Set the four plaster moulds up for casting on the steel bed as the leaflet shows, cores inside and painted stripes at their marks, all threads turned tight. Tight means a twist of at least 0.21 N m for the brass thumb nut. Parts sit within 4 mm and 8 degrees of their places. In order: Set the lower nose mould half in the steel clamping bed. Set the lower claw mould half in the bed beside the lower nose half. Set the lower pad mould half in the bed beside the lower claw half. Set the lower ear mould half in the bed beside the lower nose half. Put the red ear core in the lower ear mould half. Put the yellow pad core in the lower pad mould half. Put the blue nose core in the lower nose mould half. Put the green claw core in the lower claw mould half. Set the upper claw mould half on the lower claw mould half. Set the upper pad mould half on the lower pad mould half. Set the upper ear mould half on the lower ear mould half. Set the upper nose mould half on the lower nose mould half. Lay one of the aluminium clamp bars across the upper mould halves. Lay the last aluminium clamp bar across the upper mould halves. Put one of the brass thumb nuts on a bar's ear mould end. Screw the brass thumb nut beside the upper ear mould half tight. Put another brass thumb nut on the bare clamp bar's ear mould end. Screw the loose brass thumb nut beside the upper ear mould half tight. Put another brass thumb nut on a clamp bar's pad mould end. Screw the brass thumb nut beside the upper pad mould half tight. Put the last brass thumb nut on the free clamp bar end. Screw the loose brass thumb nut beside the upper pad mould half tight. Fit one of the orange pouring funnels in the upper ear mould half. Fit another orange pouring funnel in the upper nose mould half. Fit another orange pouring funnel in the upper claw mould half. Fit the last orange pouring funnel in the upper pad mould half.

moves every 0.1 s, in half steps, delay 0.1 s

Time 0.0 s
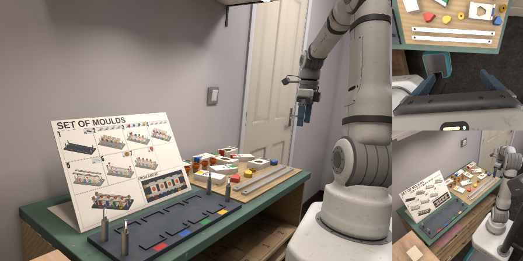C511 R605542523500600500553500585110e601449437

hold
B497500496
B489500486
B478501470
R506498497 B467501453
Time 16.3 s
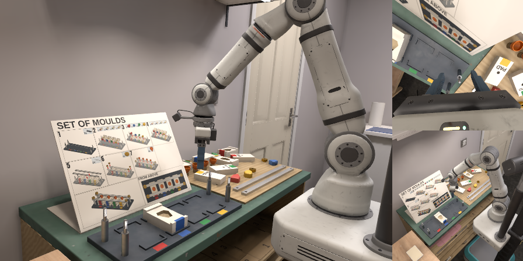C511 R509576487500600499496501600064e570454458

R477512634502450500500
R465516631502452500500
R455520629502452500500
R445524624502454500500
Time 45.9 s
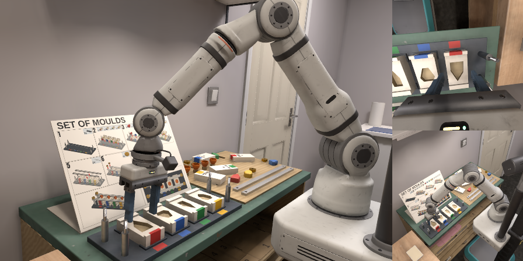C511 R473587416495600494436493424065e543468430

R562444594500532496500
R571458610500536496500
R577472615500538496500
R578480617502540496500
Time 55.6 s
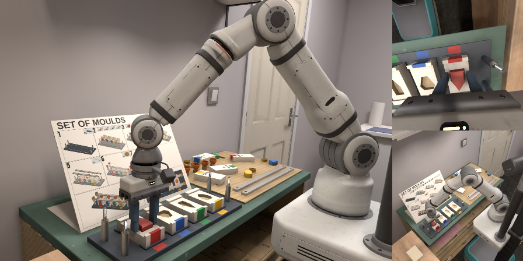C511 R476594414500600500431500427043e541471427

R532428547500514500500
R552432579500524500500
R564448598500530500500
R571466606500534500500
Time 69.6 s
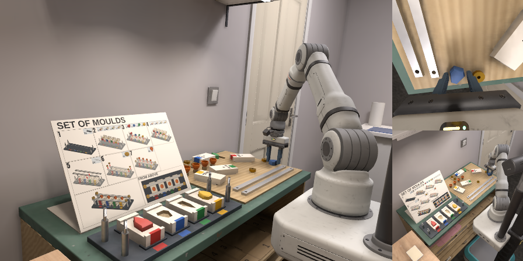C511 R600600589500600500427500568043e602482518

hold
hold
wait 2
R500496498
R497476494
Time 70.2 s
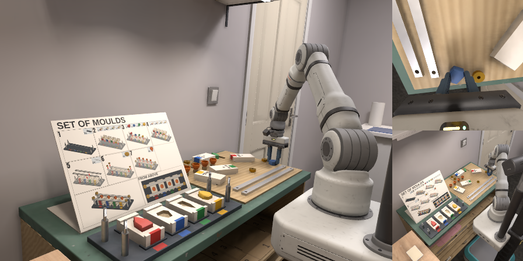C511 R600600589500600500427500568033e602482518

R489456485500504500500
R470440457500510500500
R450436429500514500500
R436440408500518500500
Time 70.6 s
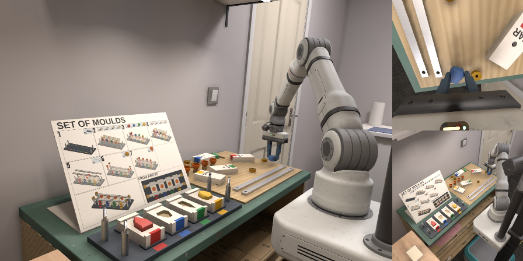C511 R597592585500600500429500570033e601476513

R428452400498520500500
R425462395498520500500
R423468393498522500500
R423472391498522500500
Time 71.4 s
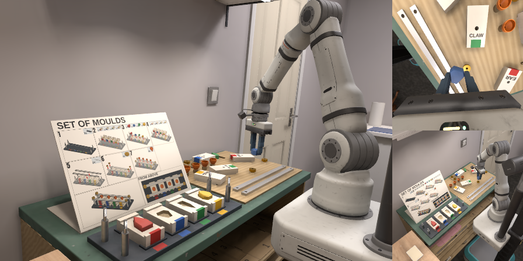C511 R566577542500600500453500588033e591454479

R421488391498522502500
R421490391498522502500
R421490389498522500500
R421492389498522500500
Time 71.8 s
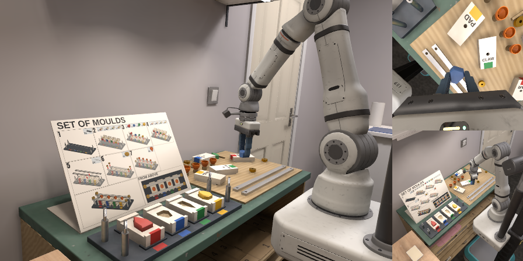C511 R550574520500600501467500594033e588450466

R421496389498522502500
R421498389498522502500
R419500389498522502500
R419502389498522500500
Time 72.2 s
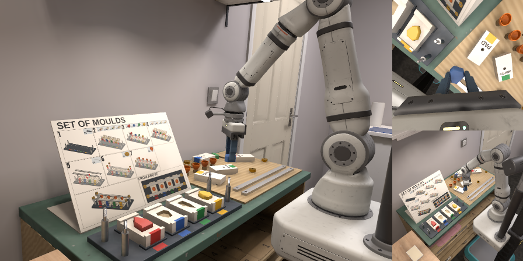C511 R534573497500600500483500598033e586449457

R419504389498524500500
R419506391498524502500
R419508391498522502500
R421512389498522500500
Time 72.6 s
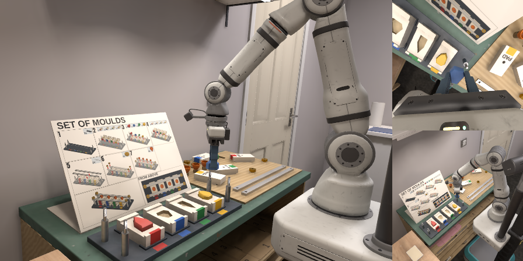C511 R517574474501600500499500600033e579450451

R421518389498522500500
R419524391500522502500
R421530393500522502500
R428538400498520500500
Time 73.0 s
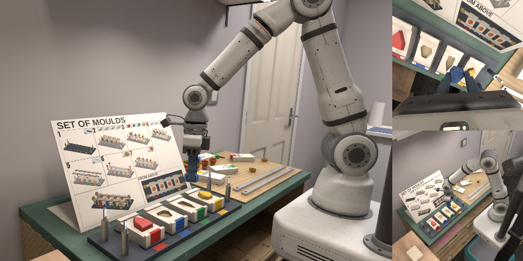C511 R501577452501600501515499599033e567454445

R439546415498516500500
R455550440498512502500
R473548464498508502500
R487534483
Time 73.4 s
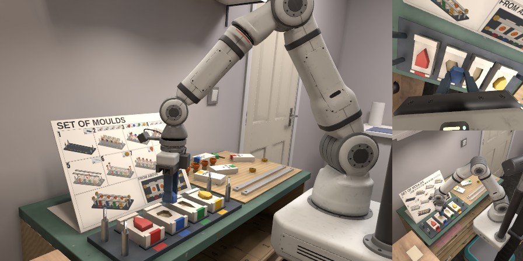C511 R488586434501600500527500596033e553461438

R495518494
hold
hold
hold
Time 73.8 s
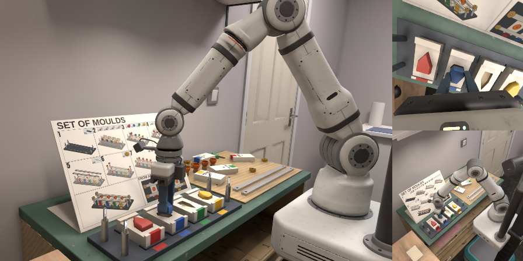C511 R487590432500600499528500596033e549464437

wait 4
R500502500
hold
R502506500502500500500
R502510500
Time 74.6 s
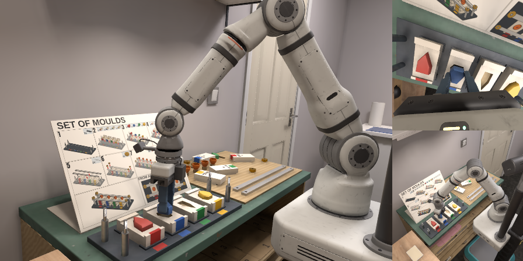C511 R487591432500600500528500596033e549464437

R500512500
R500510500
R500510500
R500510500
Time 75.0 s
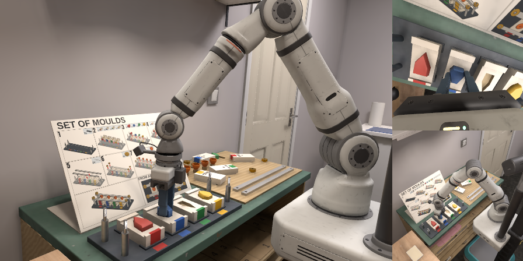C511 R487593432500600500528500596033e547465436

R500508500
R500504500
hold
hold
R500502500500500500510
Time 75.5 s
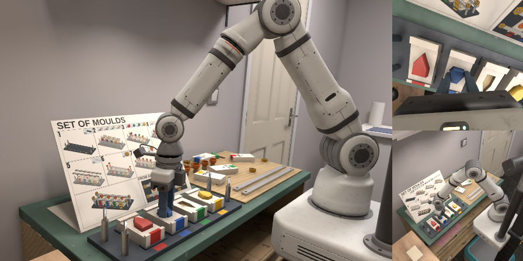C511 R487594432500600500528500596033e547465436

R500502500500500500507
hold
hold
R500490500
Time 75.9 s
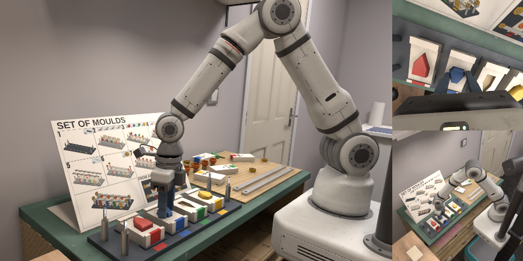C511 R487594432500600500528500596040e547465436

R502470500
R504448520500504500500
R514432553500508500500
R521434586500514500500
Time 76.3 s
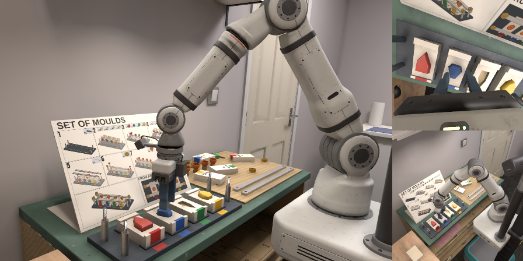C511 R488587435500600500530500595040e550463437

R529450609500516500500
R532466621500518500500
R531476627500518500500
R531482627500520500500
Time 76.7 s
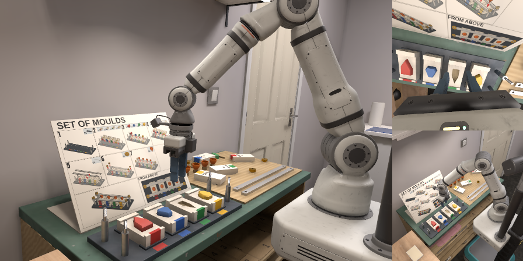C511 R494577458500600499541501591040e561457446

R533488627502520498500
R533492627502520498500
R533494629502520500500
R533498629502518500500
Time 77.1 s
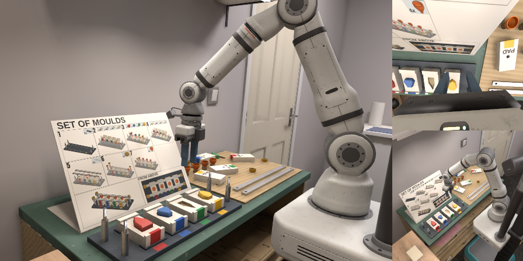C511 R501575484500600499554501584040e565456456

R531500629502518500500
R531504629500520498500
R531504631500520498500
R533506631502520500500
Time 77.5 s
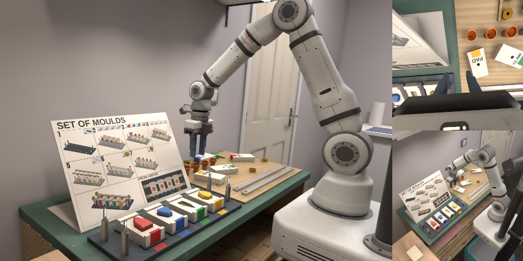C511 R508574511500600499565501576040e566458467

R533508629502520500500
R533510627502518500500
R531512629502518500500
R531514627502520498500
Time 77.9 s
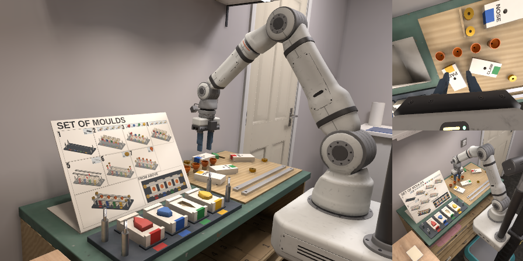C511 R515576537500600499575501566040e566463481

R533516627502520498500
R531520627500520500500
R531522627500520500500
R532524625502518500500
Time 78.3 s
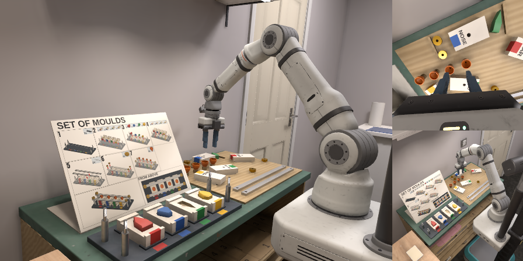C511 R522579564500600499584501554040e566472496

R532528625502518500500
R530532617502518500500
R527538607502516500500
R521540586502514500500
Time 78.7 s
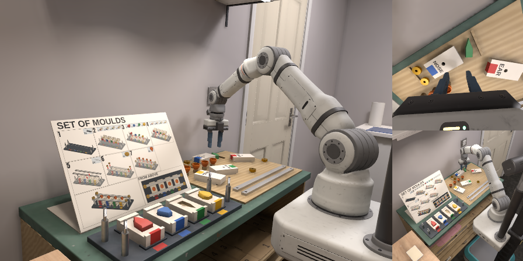C511 R529585589500600499590500543040e567487513

R515538559500510500500
R507532533
R503520512
R500508502502500500500
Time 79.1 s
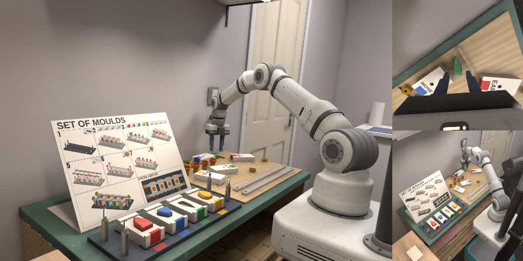C511 R531593601500600499593500538040e567500522

R500502500
hold
hold
hold
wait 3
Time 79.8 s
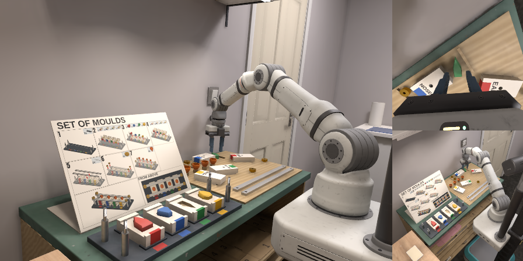C511 R531593601500600500593500538040e567501522

R500498500500500500488
hold
hold
hold
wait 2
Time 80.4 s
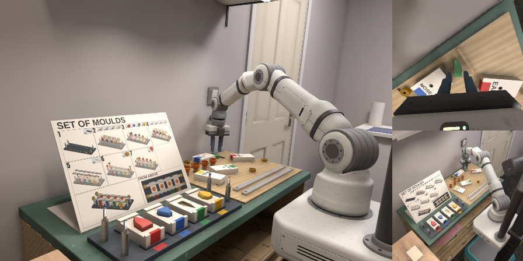C511 R531593601500600500593500538028e567501522

R500508500
R502520498
R502528498
R500528500
R500520500
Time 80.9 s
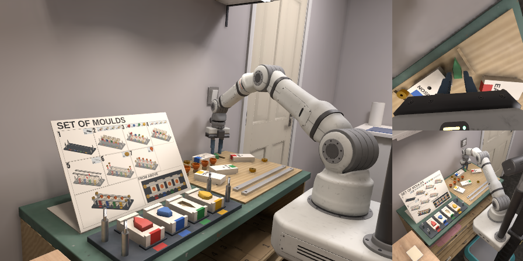C511 R532597601500600500593500538028e567502523

R500510500
hold
hold
hold
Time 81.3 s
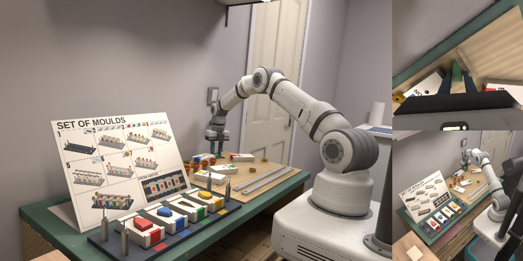C511 R531600601500600500593500538028e567504524

R500498500500500500490
hold
hold
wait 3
R500488500
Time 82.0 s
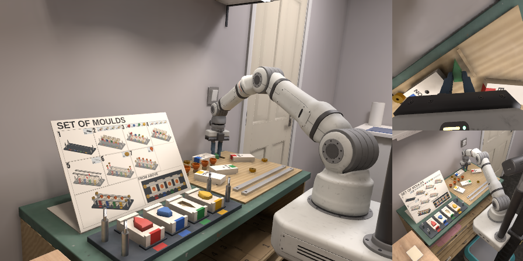C511 R531599601500600500593500538021e567504524

R500468500
R497444488500490500500
R493428463500476500500
R486428433500454500500
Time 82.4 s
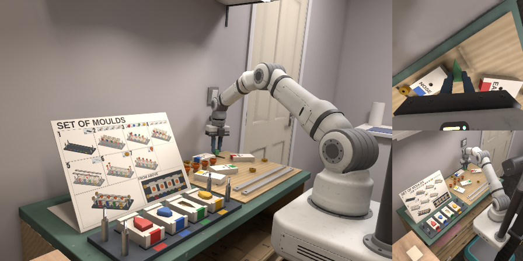C511 R531592599500600500591500542021e567500522

R480440402500434500500
R476458384500420500500
R472470375500414500500
R472478375500414500500
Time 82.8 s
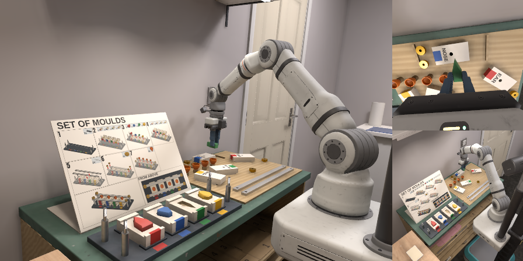C511 R526581578500600500560500580021e568482509

R474484375498414498500
R474490375498414498500
R472494375498414500500
R472496375498416500500
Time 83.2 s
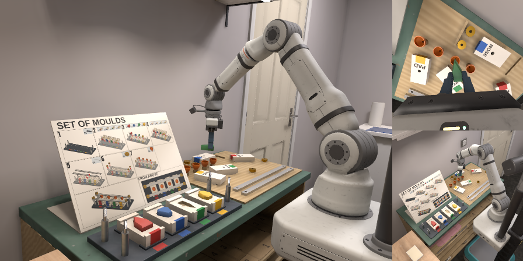C511 R521578552501600500502500600021e567469493

R474496375500416500500
R474500375500414500500
R474502375498414500500
R472504377498414500500
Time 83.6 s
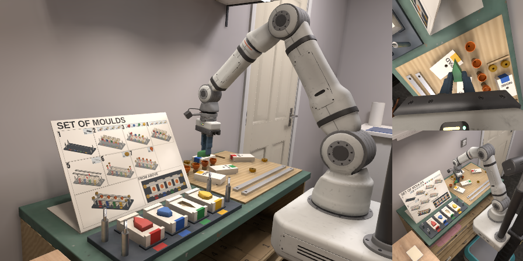C511 R515578526501600501443500582021e567461478

R472506377498414500500
R474508375498414500500
R474508375498414502500
R472510375498416502500
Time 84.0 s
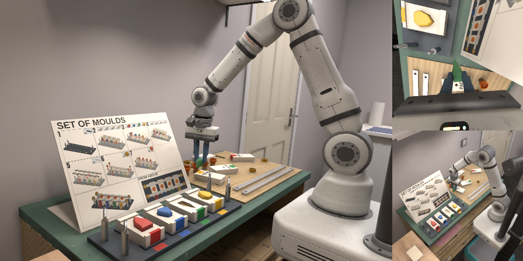C511 R509579500501600500406501533021e566457466

R472514375500416500500
R472518375500414500500
R472520375498414500500
R474522381498418500500
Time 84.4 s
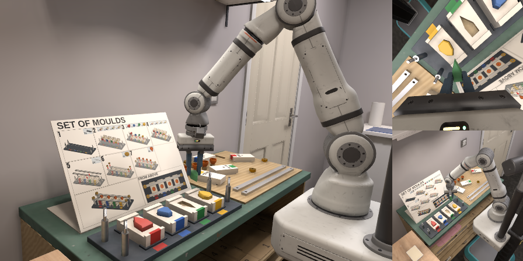C511 R503582474500600501404501472021e564456456

R475526390498424500500
R480526410498438500500
R485526437498456500500
R491522463498474502500
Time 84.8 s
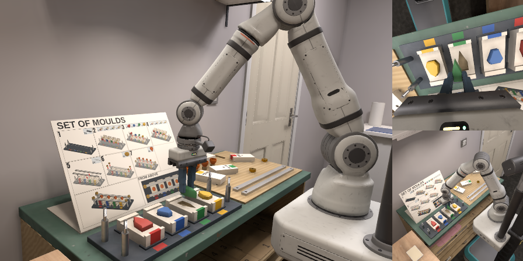C511 R499587453501600501430501429021e559458447

R495516484
R499508494500496500500
hold
R500500500500500500500
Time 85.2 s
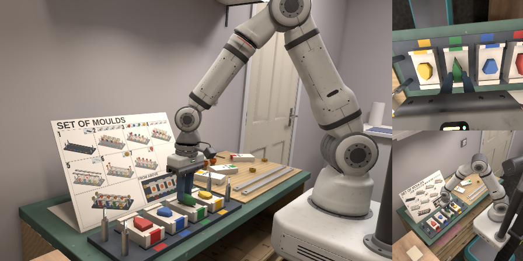C511 R498590449500600500437500423021e555459445

hold
hold
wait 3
R498500500
R498502502
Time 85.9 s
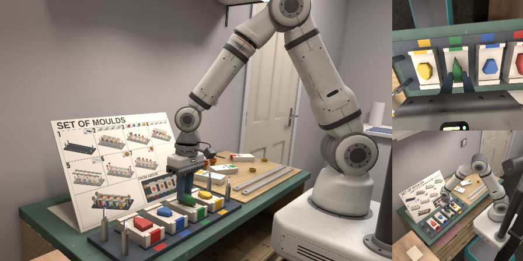C511 R498590449500600500436500423021e555459445

R498506502
R500508500
R500510500
R500510500
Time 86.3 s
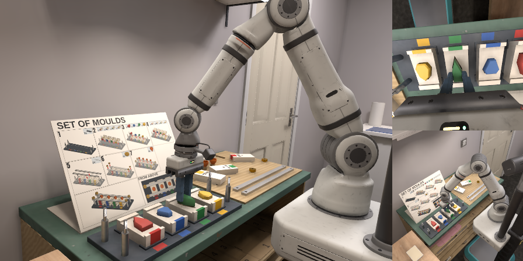C511 R498592450500600500436500423021e554460445

R500510500
R500510500
R500510500
hold
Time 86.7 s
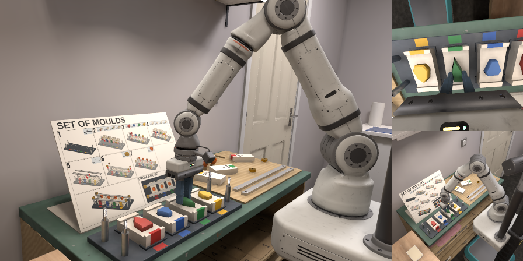C511 R498594450500600500436500423021e553461445

R500500500
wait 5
R500500500500500500540
R500500500500500500540
R500500500500500500540
R500500500500500500540
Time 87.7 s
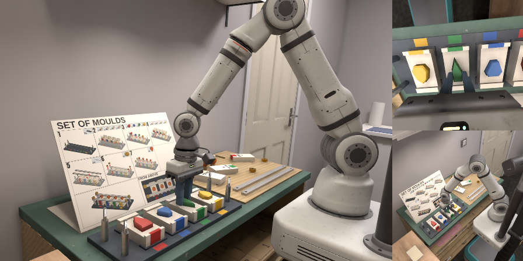C511 R498594450500600500436500423027e552461445

hold
hold
hold
hold
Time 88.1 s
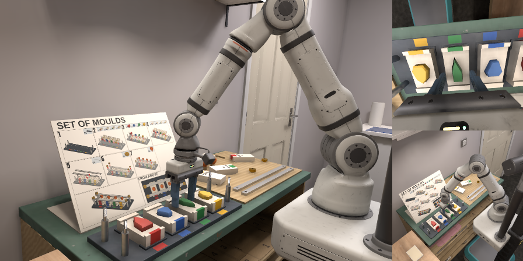C511 R498594450500600500436500423063e552461445

hold
R502484502
R504464504500502500500
R510442525500516500500
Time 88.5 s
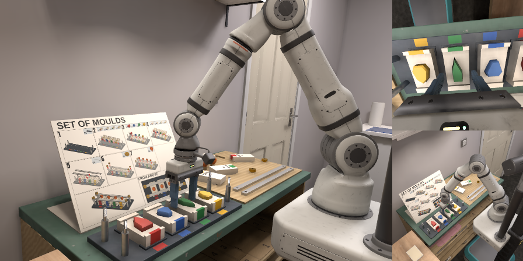C511 R498593450500600500436500423067e553461445

R521430556500534500500
R533434589500550500500
R543450608500562500500
R546468616500568498500
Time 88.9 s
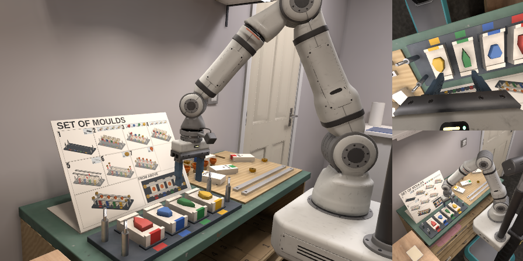C511 R502580460500600500421500438067e565455449

R546480620500572498500
R546490624500572498500
R548496624502572500500
R548504624502572500500
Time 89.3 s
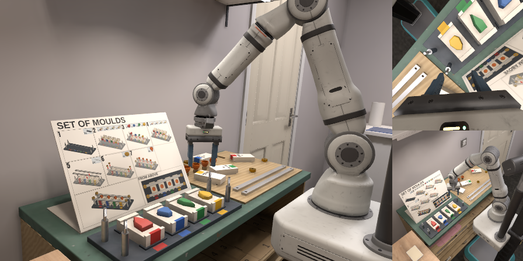C511 R512575485500600499401500485067e572453457

R548510624502574498500
R548516624502574498500
R548520622502572498500
R548526620502570500500
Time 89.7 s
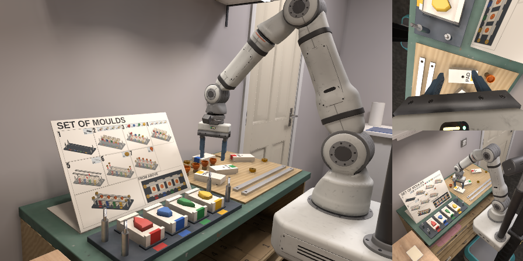C511 R522577510500600499407500537067e574455468

R546532620502570500500
R542540614500566500500
R538548600500558498500
R530550575502544498500
